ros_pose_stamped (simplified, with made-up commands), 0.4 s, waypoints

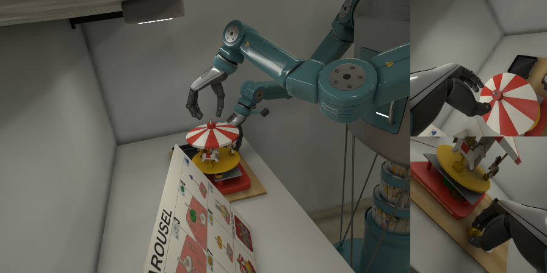R 508 -208 838, -1 0 -100, 98 21 -1, 19, tips 14 29 124, 24 63 125, 6 63 126. L 584 -54 1054, 0 0 -100, -97 23 0, 38, tips 15 -20 125, 24 -73 126, 6 -73 125. Base. Camera 624 678 1338, -3 -90 -44, -99 9 -13
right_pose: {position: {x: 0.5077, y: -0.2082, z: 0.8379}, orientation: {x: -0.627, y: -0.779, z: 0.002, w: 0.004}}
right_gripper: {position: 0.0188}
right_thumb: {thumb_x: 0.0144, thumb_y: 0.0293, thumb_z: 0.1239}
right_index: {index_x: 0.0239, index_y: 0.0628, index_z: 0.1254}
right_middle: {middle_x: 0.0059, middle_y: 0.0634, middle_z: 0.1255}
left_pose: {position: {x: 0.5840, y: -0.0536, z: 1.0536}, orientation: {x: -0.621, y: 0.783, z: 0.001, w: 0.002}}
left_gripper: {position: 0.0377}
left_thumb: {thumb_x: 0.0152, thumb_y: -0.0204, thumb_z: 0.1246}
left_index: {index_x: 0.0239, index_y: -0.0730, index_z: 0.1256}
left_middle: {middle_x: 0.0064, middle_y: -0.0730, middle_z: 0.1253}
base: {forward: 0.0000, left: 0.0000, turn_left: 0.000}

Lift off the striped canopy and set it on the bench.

right_pose: {position: {x: 0.5078, y: -0.2080, z: 0.8358}, orientation: {x: -0.627, y: -0.779, z: -0.002, w: 0.000}}
right_gripper: {position: 0.0035}
right_thumb: {thumb_x: 0.0150, thumb_y: 0.0401, thumb_z: 0.1211}
right_index: {index_x: 0.0229, index_y: 0.0568, index_z: 0.1234}
right_middle: {middle_x: 0.0058, middle_y: 0.0581, middle_z: 0.1237}
left_pose: {position: {x: 0.5801, y: -0.0715, z: 1.0302}, orientation: {x: -0.621, y: 0.783, z: 0.001, w: 0.002}}
left_gripper: {position: 0.0379}
left_thumb: {thumb_x: 0.0145, thumb_y: -0.0204, thumb_z: 0.1246}
left_index: {index_x: 0.0239, index_y: -0.0731, index_z: 0.1256}
left_middle: {middle_x: 0.0064, middle_y: -0.0725, middle_z: 0.1253}
base: {forward: 0.0000, left: 0.0001, turn_left: 0.000}
